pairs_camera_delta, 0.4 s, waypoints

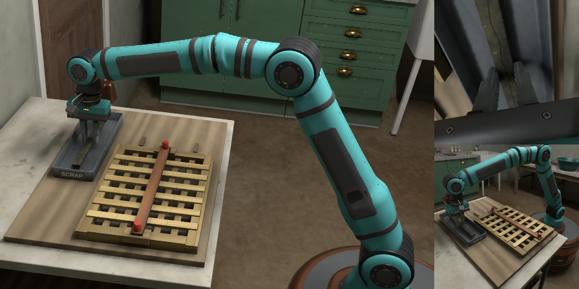R -363 -17 1546, -8 85 52, -99 -12 4, 21. Camera 1621, 8 -85 -52

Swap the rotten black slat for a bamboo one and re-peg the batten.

position x=-1 y=+12 z=+7 rotation rx=+0.2 ry=-0.8 rz=-0.4 grip=-21
